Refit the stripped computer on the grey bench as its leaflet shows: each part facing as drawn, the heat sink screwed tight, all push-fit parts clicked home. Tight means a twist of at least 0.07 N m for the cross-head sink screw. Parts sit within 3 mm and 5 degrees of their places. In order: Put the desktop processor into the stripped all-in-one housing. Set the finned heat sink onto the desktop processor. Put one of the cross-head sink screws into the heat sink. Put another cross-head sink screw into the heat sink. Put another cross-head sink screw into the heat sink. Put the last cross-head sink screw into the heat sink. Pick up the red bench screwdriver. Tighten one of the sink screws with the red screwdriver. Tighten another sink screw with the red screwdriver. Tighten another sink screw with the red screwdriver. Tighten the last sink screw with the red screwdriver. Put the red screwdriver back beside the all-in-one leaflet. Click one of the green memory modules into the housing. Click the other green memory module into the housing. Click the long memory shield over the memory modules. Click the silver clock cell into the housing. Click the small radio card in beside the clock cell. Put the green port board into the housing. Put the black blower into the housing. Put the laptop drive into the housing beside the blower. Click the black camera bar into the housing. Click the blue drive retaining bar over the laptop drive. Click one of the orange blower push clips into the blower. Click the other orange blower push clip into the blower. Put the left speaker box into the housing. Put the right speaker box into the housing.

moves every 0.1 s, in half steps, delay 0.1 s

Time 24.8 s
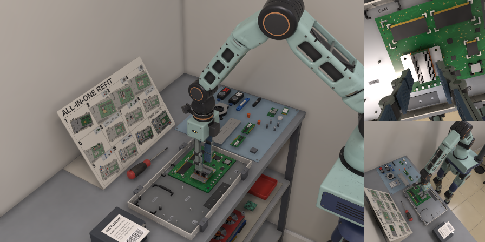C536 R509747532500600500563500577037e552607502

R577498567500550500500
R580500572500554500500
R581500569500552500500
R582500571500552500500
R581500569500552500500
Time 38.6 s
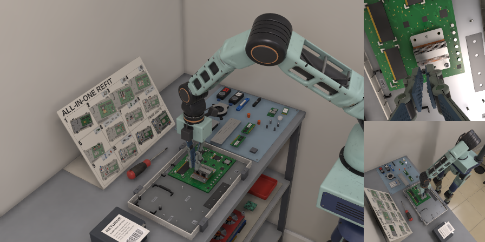C536 R497750526501600500582499443008e539618482

R498516501
R500502500
hold
hold
R500508500
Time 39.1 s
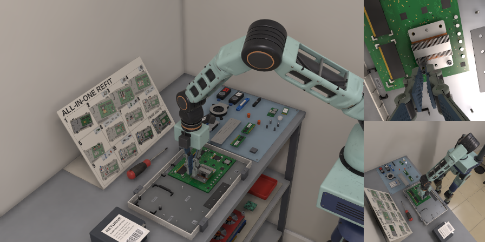C536 R497753525500600500582500443008e538619483

R500514500
R500516500
R500514500
R500510500
hold
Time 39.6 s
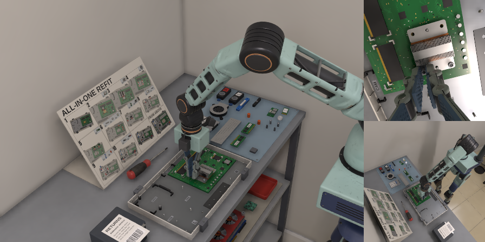C536 R496756525500600500582500443008e537621484

hold
R500504500499500498510
hold
hold
hold
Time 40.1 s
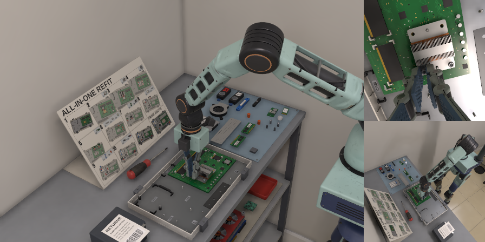C536 R496756525501600499582499443018e537622484

R504486502
R510458507
R528446524
R556464548e525466519
R575486566
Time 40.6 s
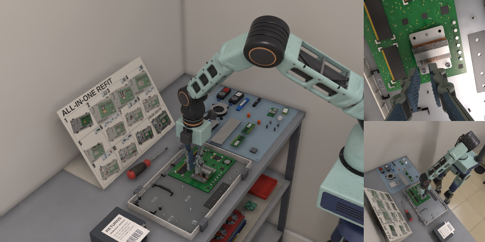C536 R501748529500600499582500443018e542614486

R579496571
R582498571
R582500568
R583500570502500499500
R582500571
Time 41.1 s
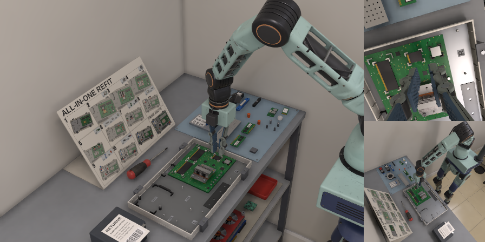C536 R523747548500600499582499443018e549610501

R579500568
R582500571
R583500570
R583500570
R581500569
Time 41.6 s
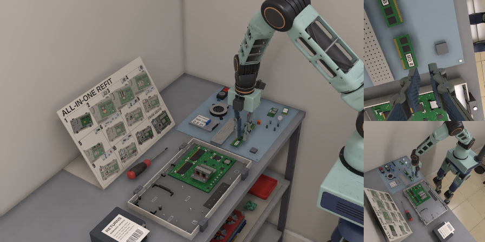C536 R545747567500600499582500443018e558609516

R581500569
R579500568
R581500569
R579502568
R578502566e531518547
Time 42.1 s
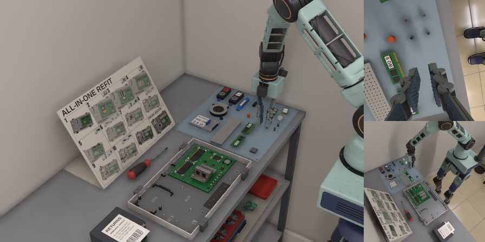C536 R567747586500600499582500443018e568611531

R564510554
R541522534
R521524517
hold
R501502502
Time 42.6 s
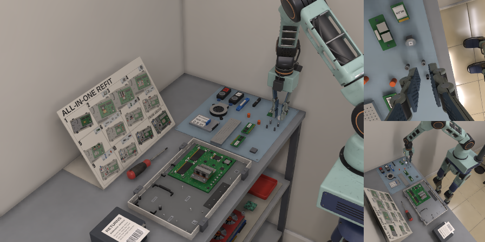C536 R580751597500600499582499443018e572616539

hold
hold
R500518500500498500500
R500534500
R500538500
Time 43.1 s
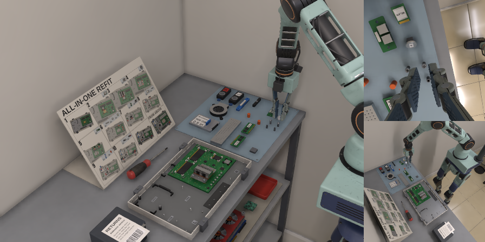C536 R580754597500600499583499444018e572619541

R497528500
R500514500
hold
hold
hold
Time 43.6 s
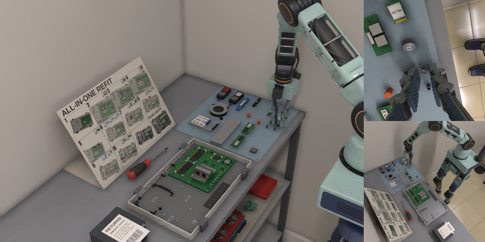C536 R580759597500600500583500444018e572621543

R500500500500500500482
hold
hold
hold
hold
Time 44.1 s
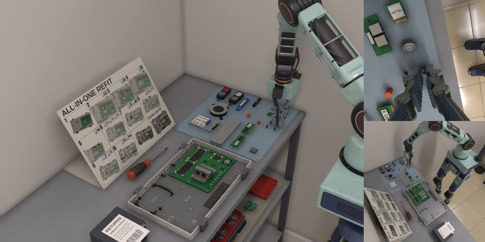C536 R580759597500600500583500444008e572621543

hold
R499484498500498500500
R498452497500494500500
R487436490500476500500
R469444476500450500500
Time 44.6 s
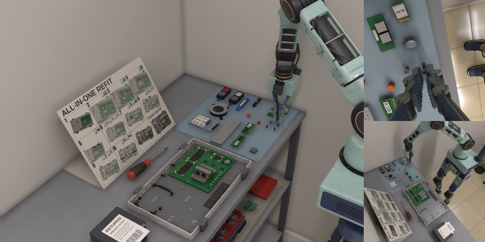C536 R579750596500600500587500450008e573615539

R451468462500434500500
R442486456500428500500
R438498452499426498500
R438502452497428500500
R438500452498430501500
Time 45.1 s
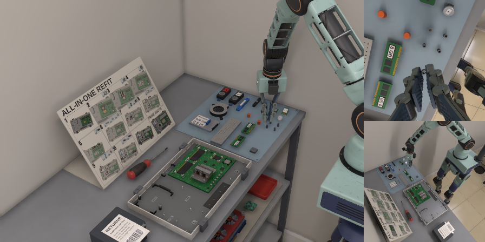C536 R563746584500600500599500515008e572608531

R438500452498430501500
R438500452498428501500
R438500452500428500500
R438500452500428500500
R438500452498428501500
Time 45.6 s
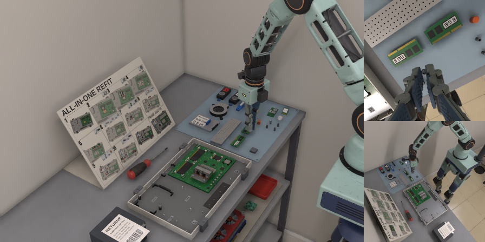C536 R547746571500600500567500574008e570605526

R439500453498430501500
R439500453500430500500e481500482
R438500452500428500500
R438500452500428500500
R440500450498428501500
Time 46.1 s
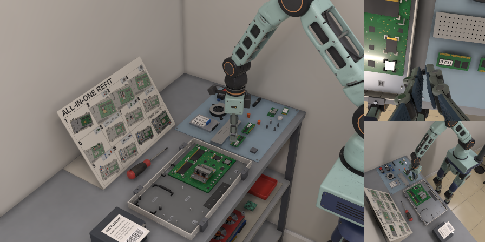C536 R530746558500600500505500600008e566605522

R440500450498428501500
R438500452500430500500
R439502453500430500500
R438504452498428501500
R441508452498428501500
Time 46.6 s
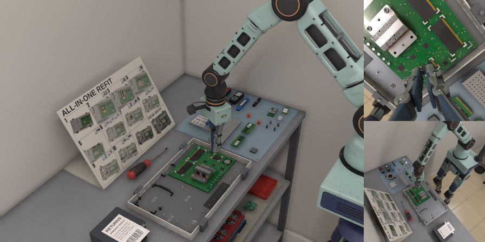C536 R513746544501600499440501580008e561608520

R451520462501442502500
R470536477501462502500
R489536488498482501500
R496518498498494501500
hold
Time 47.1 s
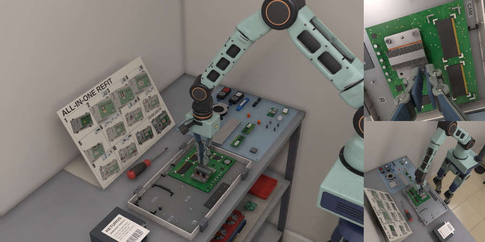C536 R506753539501600499418501557008e556614521

hold
hold
R500502500
R498504501501500502500
R497508502
R500514500
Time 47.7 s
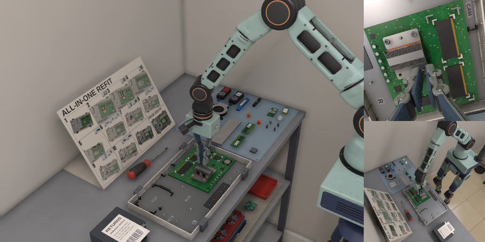C536 R505753539500600500418500557008e556614521

R500514500
R500512500
hold
R498504501
hold
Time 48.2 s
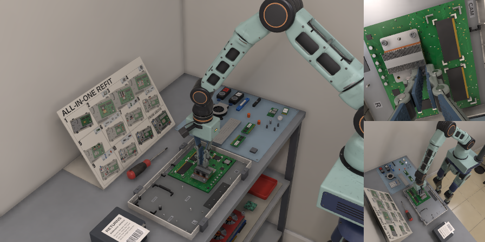C536 R505756539500600500418500557008e555616522

hold
R498504501500500500514
hold
hold
R500504500
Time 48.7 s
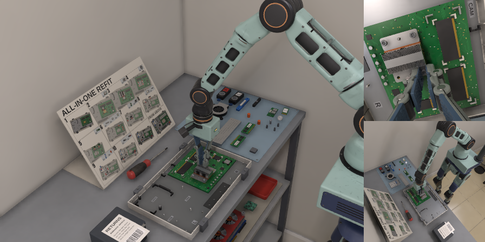C536 R505756539500600500418500557019e555616522

hold
hold
R504488502
R509458506
R525446523
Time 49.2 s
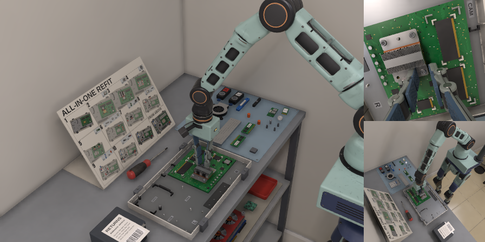C536 R506754539500600500418500557022e557613522

R551462547
R569486563
R575496571
R575498569
R576498570
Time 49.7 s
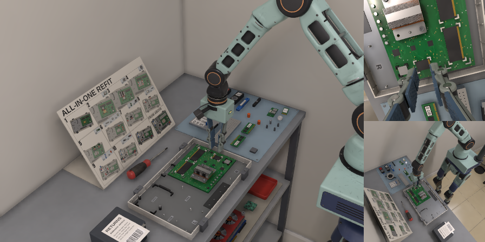C536 R521747554499600500418500557022e570608529

R578500569e542498528
R576502570
R576500570
R576500570
R576500570
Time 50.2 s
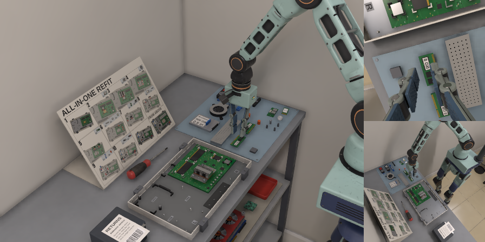C536 R542747573499600499418500557022e584608538

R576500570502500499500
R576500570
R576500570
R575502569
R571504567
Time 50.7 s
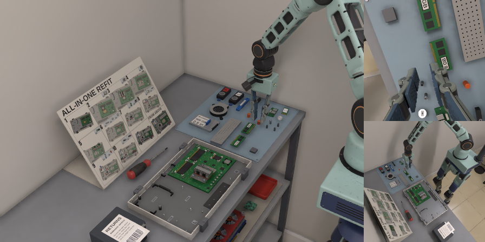C536 R563747593500600500418500557022e597611546

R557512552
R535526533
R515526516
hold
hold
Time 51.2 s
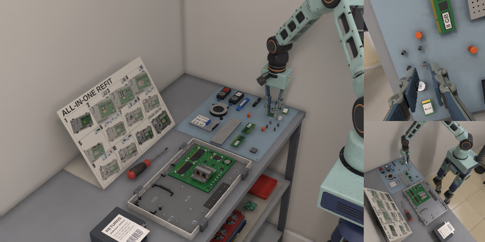C536 R574751603500600500418500557022e602616551

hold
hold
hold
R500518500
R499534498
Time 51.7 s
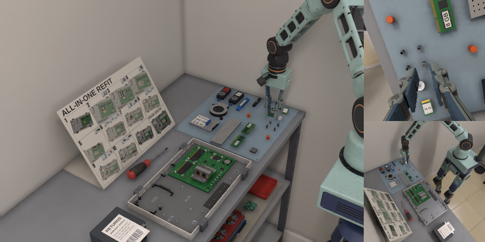C536 R574752603500600500418500557022e602617552

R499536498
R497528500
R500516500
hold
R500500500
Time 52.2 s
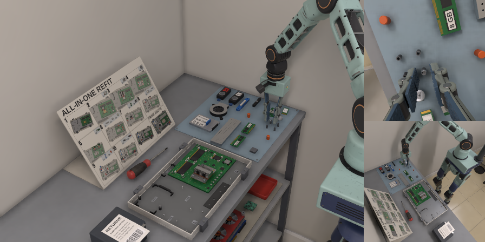C536 R574759603500600500418500557022e600621554

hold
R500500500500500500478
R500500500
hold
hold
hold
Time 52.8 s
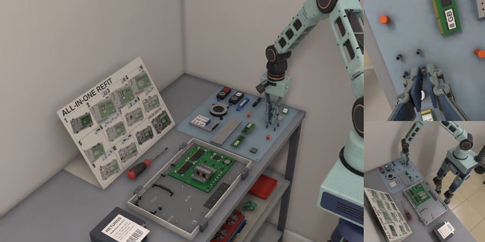C536 R574759603500600500418500557008e600621554

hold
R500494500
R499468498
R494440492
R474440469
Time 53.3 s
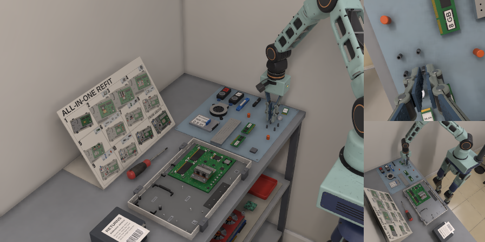C536 R573754602500600500418500557008e601616551

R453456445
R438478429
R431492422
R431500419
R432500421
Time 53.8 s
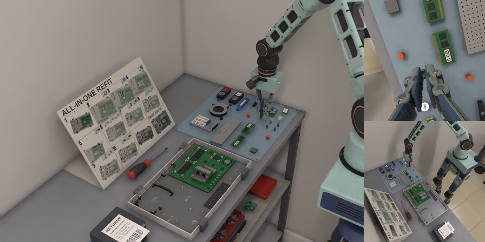C536 R559746585500600501418500557008e591607541

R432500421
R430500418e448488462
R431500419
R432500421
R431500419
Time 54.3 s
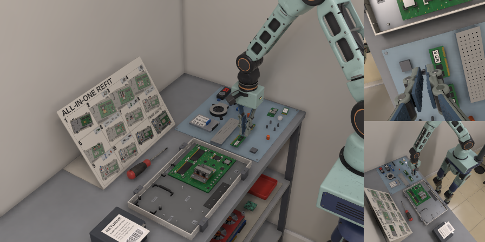C536 R540746563500600500418500557008e578604531

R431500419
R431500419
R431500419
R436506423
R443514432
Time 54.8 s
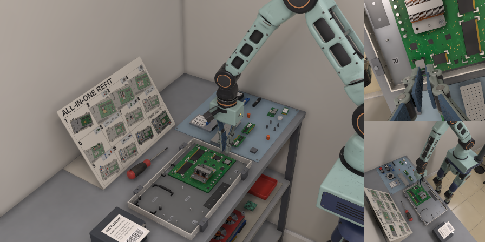C536 R521746541500600500418500557008e565604520

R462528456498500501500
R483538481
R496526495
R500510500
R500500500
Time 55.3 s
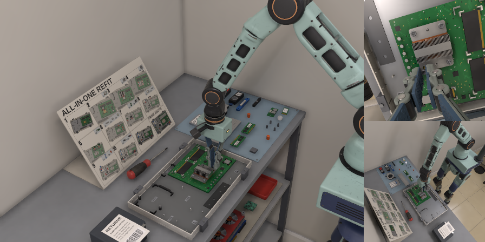C536 R515753533500600500418500557008e559609518

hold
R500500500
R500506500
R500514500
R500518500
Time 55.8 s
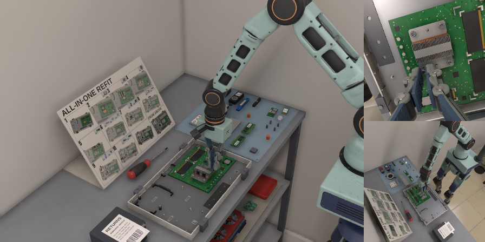C536 R515754533500600500418500557008e558610519

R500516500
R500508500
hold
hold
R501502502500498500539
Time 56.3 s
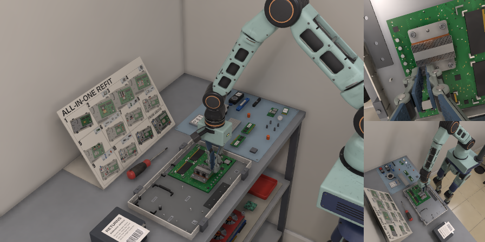C536 R515756533500600500418500557008e557611519

hold
hold
R500502500
hold
hold
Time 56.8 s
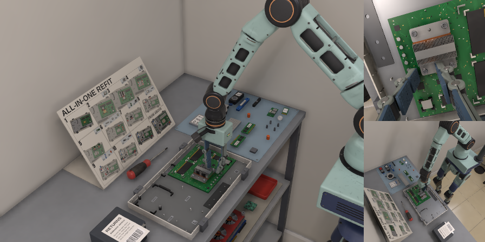C536 R515756533500600499417500556045e557611519

hold
hold
R498484501500502500500
R498456501500504500500
R500444500500520500500
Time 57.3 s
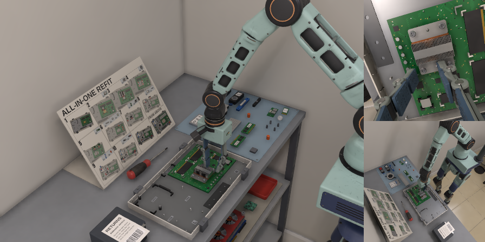C536 R514752533500600500418500557046e560608518

R502450499500544500500
R500458500500560500500
R500458500500566500500
R502458499499566498500
R499458498499566498500
